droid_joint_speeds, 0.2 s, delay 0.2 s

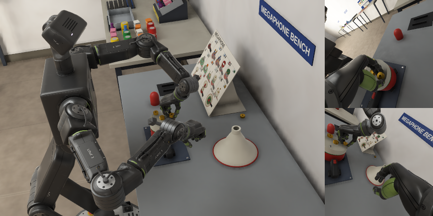R joints 59 75 -59 121 85 -46 -1, 448 -223 202, 14 15 -98, 70 68 21, 19, tips 15 30 124, 24 64 125, 6 64 125, -10 40 66, -21 39 59. L joints 92 8 -108 76 113 -108 -155, 420 73 121, -1 1 -100, 75 -67 -1, 17, tips 15 -29 124, 24 -61 125, 5 -61 126, -10 -43 56, -22 -42 51. Torso joints 452. Base. Camera 226 -1281 1163, 9 80 -59, 98 -17 -8

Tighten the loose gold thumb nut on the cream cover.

[0.02, 0.00, 0.01, 0.00, 0.01, -0.02, 0.01, 0.80, 0.000, 0.000, 0.000, 0.000, 0.000, 0.000, 0.000, 0.000, 0.000, 0.000, 0.000, 0.000, 0.000, 0.000, 0.000, -0.11, 0.50, 0.20, 0.06, 0.55, 0.66, 1.58, 0.67, -0.001, 0.002, -0.001, -0.006, -0.019, -0.005, 0.005, -0.024, 0.001, 0.003, 0.003, 0.018, -0.002, 0.005, 0.015, -0.007, 0.000, 0.000, 0.00]
